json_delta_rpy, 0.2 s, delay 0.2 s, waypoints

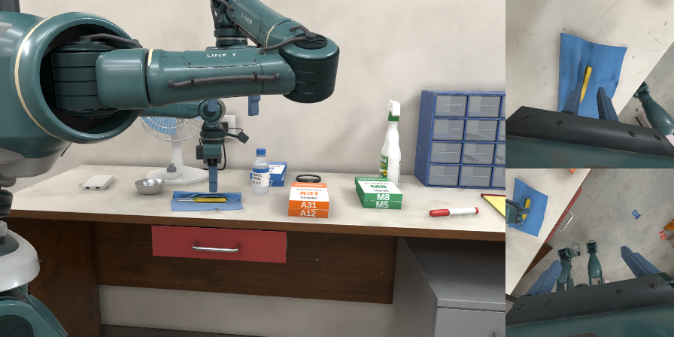R 380 -172 395, 0 0 -100, 0 -100 0, 110. L 527 58 157, -2 -2 -100, -69 -72 3, 28. Base. Camera -247 -827 469, 71 67 -22, 69 -72 1

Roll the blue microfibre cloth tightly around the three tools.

{"right": {"position": {"x": 0.0, "y": -0.1, "z": -0.1}}, "left": {"position": {"x": 20.6, "y": 19.9, "z": -1.1}, "rotation": {"roll": 0.0, "pitch": -0.3, "yaw": 0.0}, "grip": 0.26}, "base": {"forward": -0.2, "left": 0.2, "turn_left": 0.0}}
